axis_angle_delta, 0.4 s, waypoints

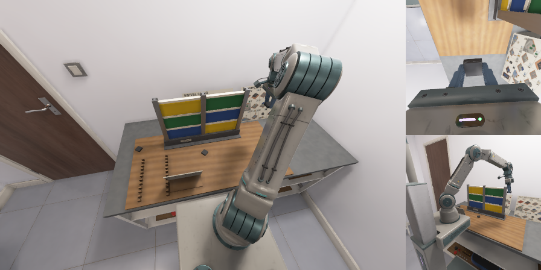R 531 -344 406, 1 -19 -98, 100 5 0, 37. Base. Head -11 49. Camera 0 135 855, 64 -13 -76, -20 -98 0

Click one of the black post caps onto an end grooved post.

position: 9.5 4.7 6.3; rotation: -0.33 -0.09 -0.94 2.1; gripper: 2.7
base: 0.0 0.0 0.0
head: 0.1 0.0
